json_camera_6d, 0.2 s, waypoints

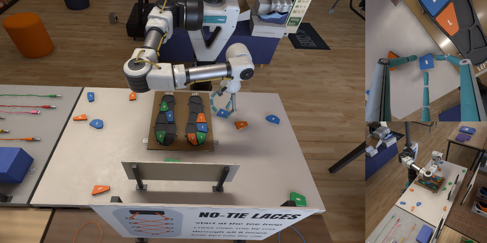R 192 -50 958, -3 63 77, -33 -74 59, 57, tips 0 -35 200, 30 17 200, -30 18 200. Base. Camera 733, 3 -63 -78
{"arm": {"position": [0.192, -0.050, 0.958], "rotation": [-0.945, 0.235, -0.229, -0.326, -0.738, 0.591], "gripper": 0.057, "thumb": [0.000, -0.035, 0.200], "index": [0.030, 0.017, 0.200], "middle": [-0.030, 0.018, 0.200]}, "base": [0.000, 0.000, 0.000]}

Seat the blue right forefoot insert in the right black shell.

{"arm": {"position": [0.191, -0.044, 0.967], "rotation": [-0.945, 0.235, -0.229, -0.327, -0.738, 0.591], "gripper": 0.057, "thumb": [0.000, -0.035, 0.200], "index": [0.030, 0.017, 0.200], "middle": [-0.030, 0.018, 0.200]}, "base": [0.000, 0.000, 0.000]}
